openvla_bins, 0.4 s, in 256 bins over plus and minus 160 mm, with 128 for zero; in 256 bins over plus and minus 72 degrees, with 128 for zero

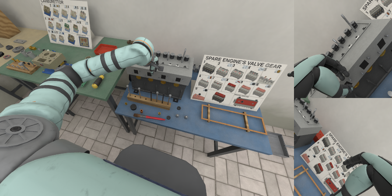R 456 -34 326, 3 54 84, 13 -84 53, 81, tips 13 -10 103, 18 89 104, 3 90 105. L 33 -137 577, 3 53 85, -37 79 -49, 16, tips 12 -25 104, 20 -53 105, 5 -55 104. Base. Head 20 52. Camera 1389, -3 -55 -84

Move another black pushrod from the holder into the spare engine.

128 126 130 128 128 128 255 128 128 128 128 128 128 128 128 128 121 183 168 127 124 121 55 128 128 128 128 128 128 128 128 128 128 128 128 128 128
